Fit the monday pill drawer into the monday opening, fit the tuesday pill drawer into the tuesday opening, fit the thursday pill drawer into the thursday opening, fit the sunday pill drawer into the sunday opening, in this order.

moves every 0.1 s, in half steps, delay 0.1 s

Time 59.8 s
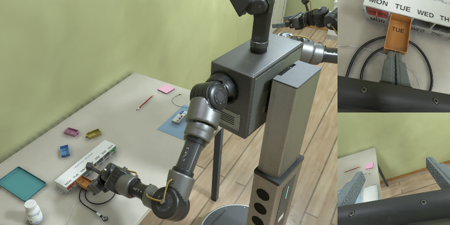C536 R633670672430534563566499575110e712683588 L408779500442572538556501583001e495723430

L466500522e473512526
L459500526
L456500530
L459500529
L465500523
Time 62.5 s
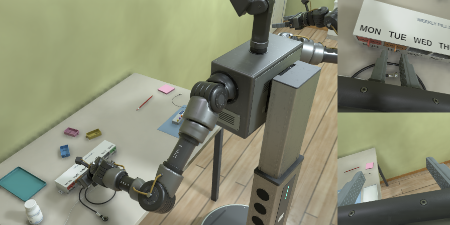C536 R633670672430534563566499575110e712683588 L397779509442572538556501583022e484725439

L550502560
L554500577e511536532
L557500588e512544542
L557500588e512544547
L557500588e512544549
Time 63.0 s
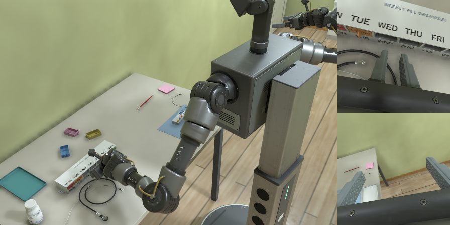C536 R633670673430534563566499575110e712683588 L409780522443573538556500583022e487732444

L558500586e515544553
L560500587e515544556
L557500588e516542559
L549500581e514536558
L538500569
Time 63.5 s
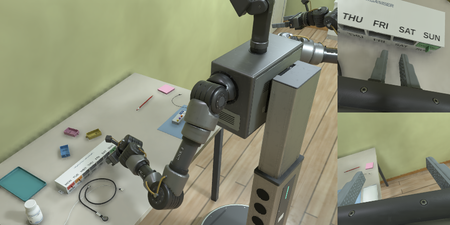C536 R633670672430534563566499575110e712683588 L423780544443573538555500583022e490742456

L519500551
L500500535
L488502521
L486502512
L490500505
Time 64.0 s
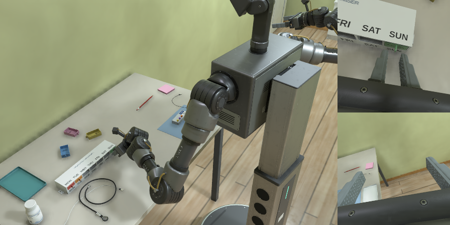C536 R633670673430534563566499575110e712683588 L427780556443573538556500583022e490746466

L493498503
hold
hold
L500500500500500500478
hold
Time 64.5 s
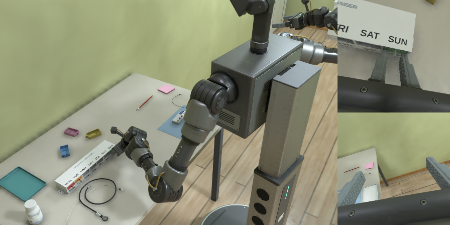C536 R633670673430534563566499575110e712683588 L425780556443573538556500583022e489746467

hold
hold
hold
hold
L507500497
L514500492
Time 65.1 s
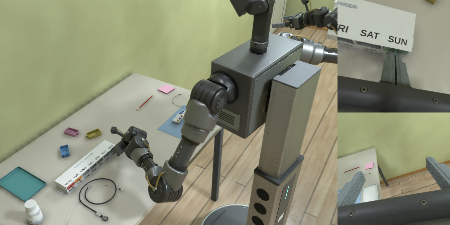C536 R633670673430534563566499575110e712683588 L425780556443573538556500583001e489746467

L528500480
L543500472e527498463
L555500463e535494453
L558500462e537492450
L552500464
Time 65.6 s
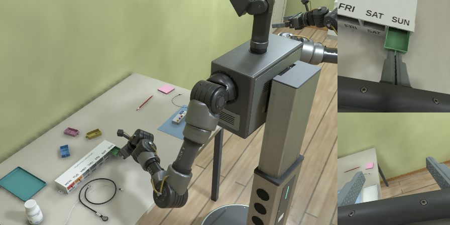C536 R633670672430534563566499575110e712683588 L435780550443573538556500583001e494746460

L544500470
L529500475
L513500475
L494500466502500501500
L478500452
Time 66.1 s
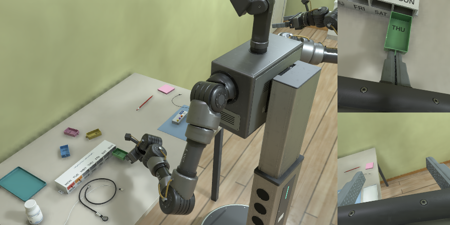C536 R633670673430534563566499575110e712683588 L442780543443573538556500583001e500743450

L462500435
L450500424
L446500419
L447500422
L452500432
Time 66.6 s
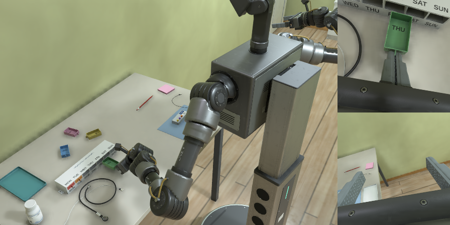C536 R633670672430534563566499575110e712683588 L432780527443573538556500583001e493730437

L457500447
L467500469
L473500486
L481498500
L488500504
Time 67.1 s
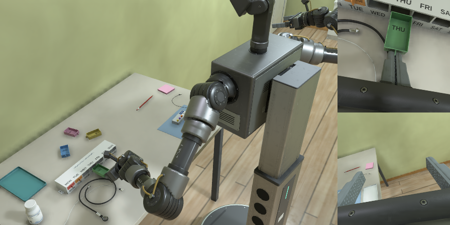C536 R633670672430534563566499575110e712683588 L424780518443573538556500583001e489720430

L495500504
hold
hold
L497498501
L493500503497498501500
L490500505
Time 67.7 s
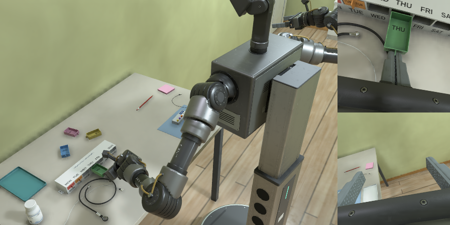C536 R633670672430534563566499575110e712683588 L422780518443573538556500583001e488720431

L488500509
L484500511
L477498514
L469500521e482514526
L459498526e475518534
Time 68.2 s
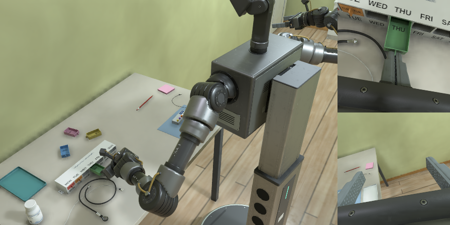C536 R633670672430534563566499575110e712683588 L419780520443573537555501584001e485721434

L455500529e473518537
L457500528e471514536
L465500523e479510532
L474500517
L484500511
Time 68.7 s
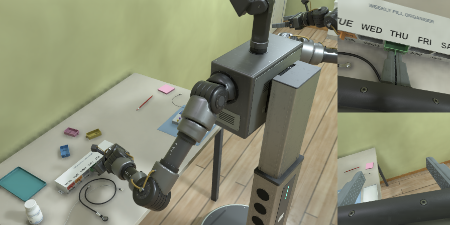C536 R633670673430534563566499575110e712683588 L408780527443573537555501584001e479725443

L489500507
hold
hold
hold
L497498501500500500521
hold
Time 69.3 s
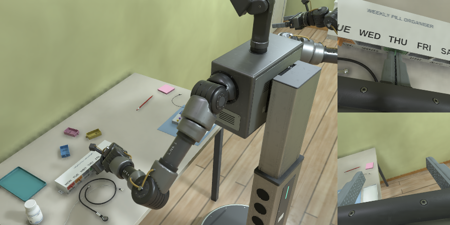C536 R633670672430534563566499575110e712683588 L407780528443573537555501583001e478726445

hold
hold
hold
L507500497
L513496494
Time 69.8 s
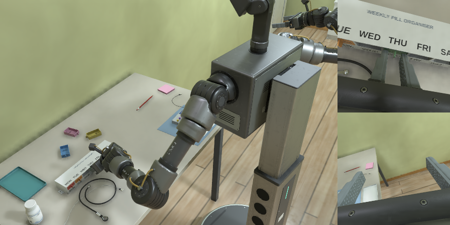C536 R633670672430534563566499575110e712683588 L406780529443573537555501583022e477726445

L517478494
L514458504502498501500
L498440534502496501500
L480438565500494500500
L462440587500494500500
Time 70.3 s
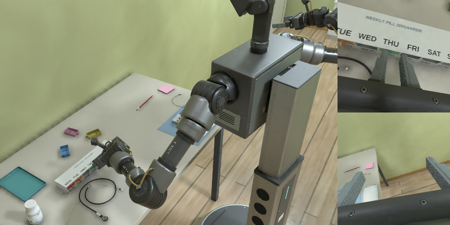C536 R633670672430534563566498575110e712683588 L409771531442572537554501584022e476723444

L454454596500494500500e446526610
L449466600500492500500
L448474602502492501500
L446480603502492501500
L447492601502494501500
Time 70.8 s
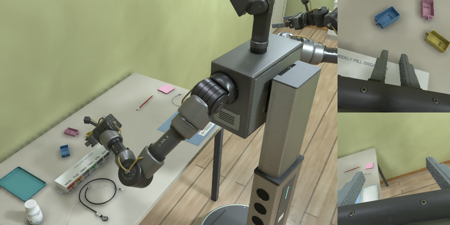C536 R633670672430534563566498575110e712683588 L397762555439572533548500588022e463728469

L447500601501494503500
L447508601501494503500
L447518601501492503500
L446528598502492501500
L451540590502492501500
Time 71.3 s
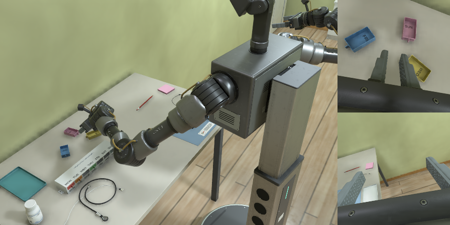C536 R633670672430534563566499575110e712683588 L384763580437571530543500590022e456726495

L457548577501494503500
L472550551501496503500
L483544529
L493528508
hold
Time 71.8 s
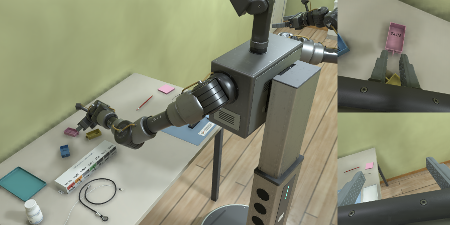C536 R633670673430534563566499575110e712683588 L376773594435571528540500592022e454721515

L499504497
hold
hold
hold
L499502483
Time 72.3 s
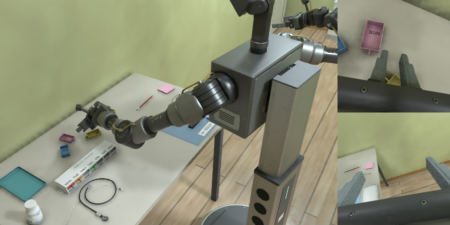C536 R633670673430534563566499575110e712683588 L376774594435571528540500592022e455721516

L494508464500498500500e503514472
L487522448500496500500
L482536448500494500500
L478540463500494500500
L480540486
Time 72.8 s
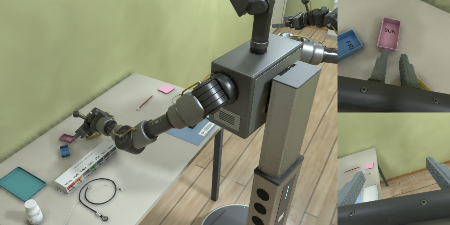C536 R633670672430534563566499575110e712683588 L373779585434571526537500593022e455723511

L486528501
L489516503
L492506502
L496502502
L499502502
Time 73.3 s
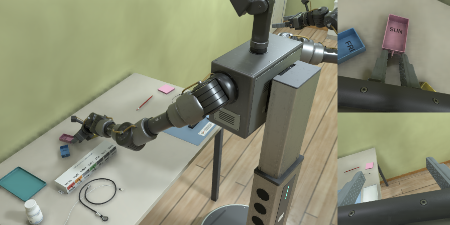C536 R633670673430534563566499575110e712683588 L370784584434571526537500593022e455723515

hold
L500500500500500500478
hold
hold
hold
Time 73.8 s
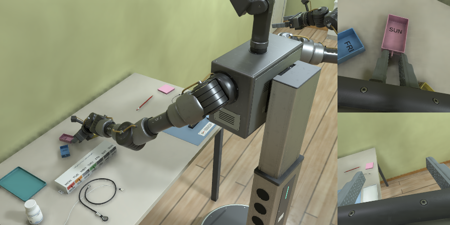C536 R633670673430534563566499575110e712683588 L370784585434571526537500593012e455723515

hold
hold
hold
hold
L501484498
L505464496
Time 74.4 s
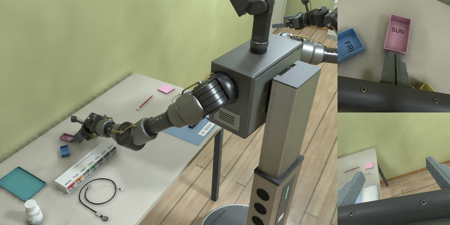C536 R633670673430534563566499575110e712683588 L370784585434571526537500593001e455723515

L517438491500502500500
L531422484500506500500
L549416473501506498500
L565422465501506498500e511520423
L581434458500508500500
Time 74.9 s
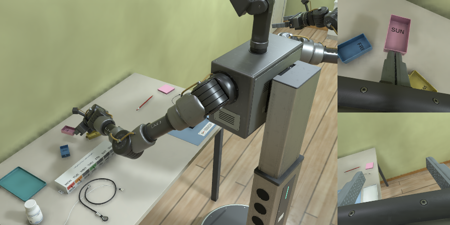C536 R633670673430534563566499575110e712683588 L377768581435571528539500592001e454723503

L587448452500508500500
L592464448500508500500
L597476446500506500500e544542450
L600488446498506499500e551546458
L601496444498506499500e557546464
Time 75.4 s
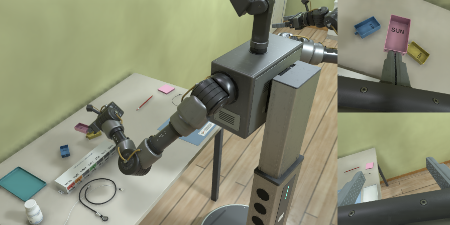C536 R633670672430534563566499575110e712683588 L399758569436570532545500589001e461731486

L601508444498508499500e558542462
L600518446e557540459
L597528446499506497500e557532448
L595534450501506498500e564524429
L588542455501508498500e589528418
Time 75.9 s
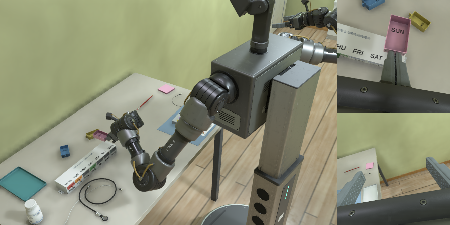C536 R633670673430534563566499575110e712683588 L423760555438571535550500587001e474740476

L576544462500506500500e610528417
L564542466500506500500e620526425
L552544471500504500500e609518439
L540544475500504500500e593514458
L529544482e574510477
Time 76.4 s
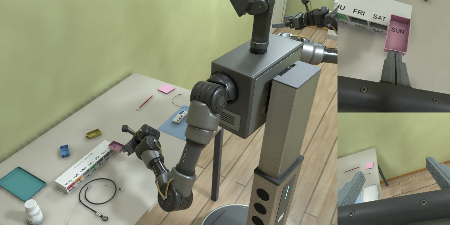C536 R633670672430534563566499575110e712683588 L440771547441571538554500584001e498746457

L511540493499502502500e547510495
L495534504e522510506
L489518507e505506510
Le502504504
hold
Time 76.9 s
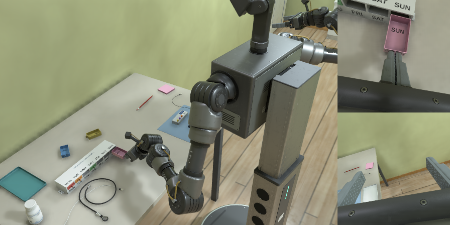C536 R633670673430534563566499575110e712683588 L441778546441571539555500583001e508748456

hold
hold
L497500501
L495502501
hold
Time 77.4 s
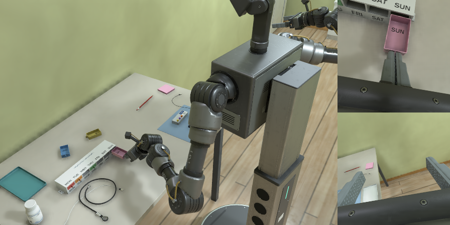C536 R633670673430534563566499575110e712683588 L441778546441571539555500584001e508748456

L495500501
L492500505
L489500507
L484500511
L477498514
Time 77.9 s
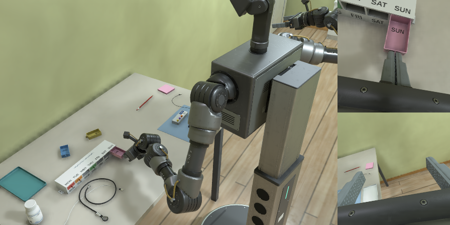C536 R633670672430534563566499575110e712683588 L439779547441571539555500584001e506749457

L466500522
L460500527
L456500530
L457500528
L465500523
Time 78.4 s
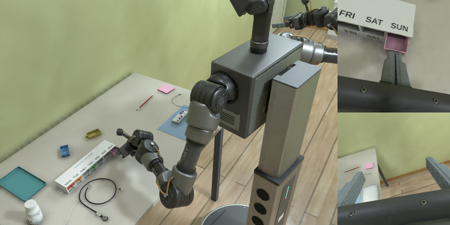C536 R633670673430534563566499575110e712683588 L430779553441571539555500584001e500749463

L474498517
L484498511
L489500507
L493500503
hold
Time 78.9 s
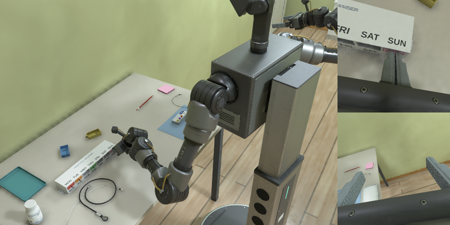C536 R633670673430534563566499575110e712683588 L425779557441571538555500584001e495750469

hold
L497500501500500500521
hold
hold
hold
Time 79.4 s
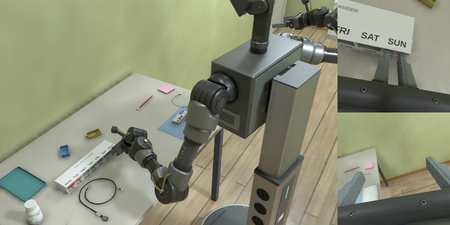C536 R633670672430534563566499575110e712683588 L425779557441571539555500583021e495750469

L500500500
L507500497
L514498492e515502490
L526494483e523502481
L536484475500500500540
L551472465500500500540
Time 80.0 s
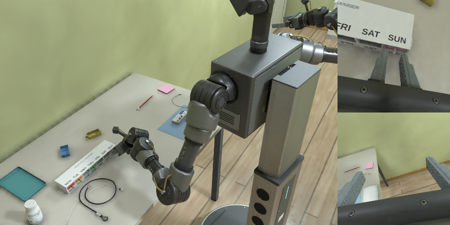C536 R633670673430534563566499575110e712683588 L427778556441571539555500583022e497750467

L560460459500500500540
L562456458500500500531
L559458460e511484458
L546466469e486476461
L531478479e462468466
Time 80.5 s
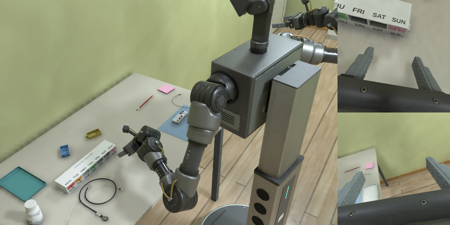C536 R633670672430534563566499575110e712683588 L441769546441571539555500583070e503747457

L516490489e462474477
Le478486489
hold
hold
hold
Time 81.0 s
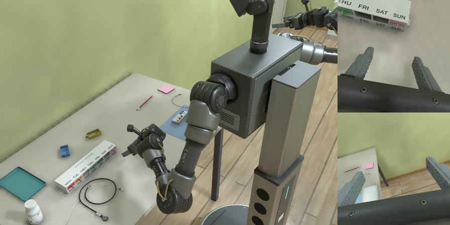C536 R633670672430534563566499575110e712683588 L445766543441571539555500583070e498743452

hold
hold
hold
hold
hold
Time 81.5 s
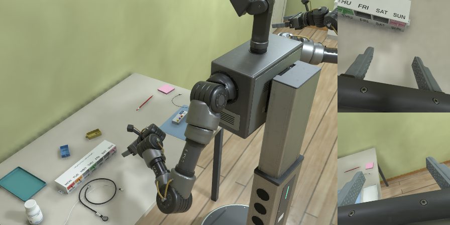C536 R633670672430534563566499575110e712683588 L445766543441571539555500583070e497743452

hold
hold
hold
hold
hold
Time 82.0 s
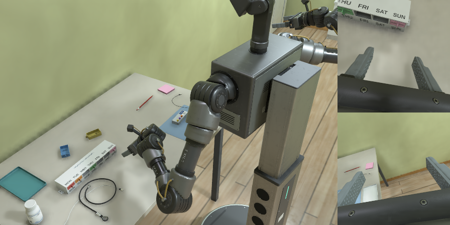C536 R633670673430534563566499575110e712683588 L445766543441571539555500583070e497743452

done
